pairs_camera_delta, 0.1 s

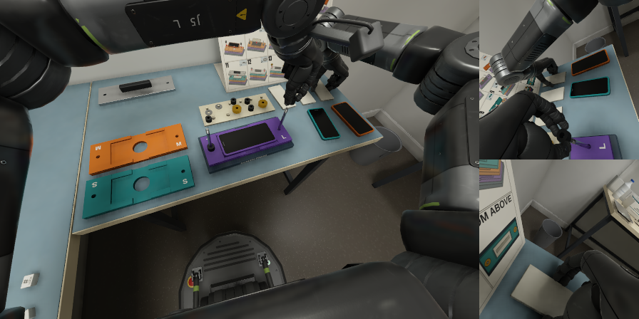R 317 -277 613, -4 48 88, 98 -17 14, 49, tips 15 11 124, 24 75 125, 7 76 125, -10 42 58, -22 41 52. L 125 -147 376, -5 49 87, -70 61 -38, 13, tips 15 -32 124, 24 -61 126, 6 -59 125, -10 -42 59, -22 -41 53. Base. Camera 401, 4 -49 -87

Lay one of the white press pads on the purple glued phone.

R: position x=+0 y=+1 z=+2 rotation rx=-0.1 ry=+0.2 rz=-0.2 grip=-15 thumb thumb_x=+1 thumb_y=+9 thumb_z=+0 index index_x=+0 index_y=-4 index_z=-1 middle middle_x=+0 middle_y=-4 middle_z=-1 ring ring_x=+0 ring_y=+0 ring_z=+0 little little_x=+0 little_y=+0 little_z=+0 | L: position x=-2 y=+3 z=+9 grip=-13 thumb thumb_x=+1 thumb_y=-4 thumb_z=-1 index index_x=+0 index_y=+2 index_z=-1 middle middle_x=+0 middle_y=+2 middle_z=-1 ring ring_x=+0 ring_y=+0 ring_z=+0 little little_x=+0 little_y=+0 little_z=+0 | base forward=+0 left=+0 turn_left=+0.0
